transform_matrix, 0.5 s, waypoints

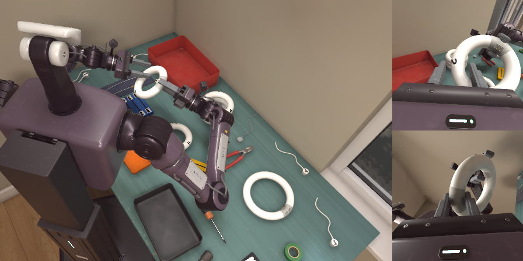R 390 -153 290, 8 94 34, 35 29 -89, 29. L 463 -73 266, 26 -93 -26, -96 -26 -2, 48. Base. Camera -386 -398 1134, 58 7 -81, 23 -97 8
right matrix: 0.931 0.355 0.085 0.390 -0.196 0.289 0.937 -0.153 0.308 -0.889 0.338 0.290; gripper: 0.029
left matrix: 0.047 -0.964 0.261 0.463 -0.256 -0.264 -0.930 -0.073 0.965 -0.023 -0.260 0.266; gripper: 0.048
base: 0.000 0.000 0.000

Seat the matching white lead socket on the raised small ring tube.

right matrix: 0.927 0.364 0.094 0.386 -0.210 0.296 0.932 -0.168 0.311 -0.883 0.351 0.289; gripper: 0.000
left matrix: 0.169 -0.905 0.391 0.472 -0.305 -0.425 -0.852 0.018 0.937 0.025 -0.347 0.245
